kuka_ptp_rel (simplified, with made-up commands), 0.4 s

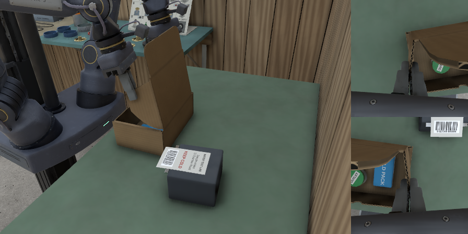R joints -30 17 2 96 -25 65 19, 451 -69 187, 27 6 -96, 35 -94 4, 2. L joints 7 6 32 104 -31 67 27, 423 168 186, 28 1 -96, -11 -99 -4, 2. Torso joints 389. Base. Camera 892 -554 525, -46 71 -54, 85 52 -4

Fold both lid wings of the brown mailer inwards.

R: PTP_REL {A1 -4.93, A2 -2.02, A3 -1.85, A4 6.11, A5 -5.14, A6 -5.63, A7 19.57}
R: GRIP(0.0)
L: PTP_REL {A1 -3.38, A2 -1.85, A3 0.07, A4 5.52, A5 -4.81, A6 -4.47, A7 19.97}
L: GRIP(0.0)
